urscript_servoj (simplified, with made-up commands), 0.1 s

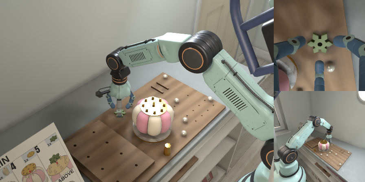R joints -5 44 72 -1 57 55, 595 53 45, -1 0 -100, 65 -76 -1, 53, tips 0 -34 147, 30 17 147, -29 17 146. Torso joints 269. Base. Camera -87 742 970, 50 -58 -65, -75 -67 2
servoj([-0.0862, 0.7615, 1.2528, -0.0113, 0.9917, 0.9590])
rq_move(160)
set_thumb([0.000, -0.034, 0.147])
set_index([0.030, 0.017, 0.147])
set_middle([-0.029, 0.017, 0.146])
set_torso([0.269])
set_base([0.000, 0.000, 0.0000])

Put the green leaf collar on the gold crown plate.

servoj([-0.0852, 0.7750, 1.2452, -0.0111, 0.9859, 0.9582])
rq_move(176)
set_thumb([0.000, -0.029, 0.147])
set_index([0.026, 0.014, 0.147])
set_middle([-0.025, 0.015, 0.146])
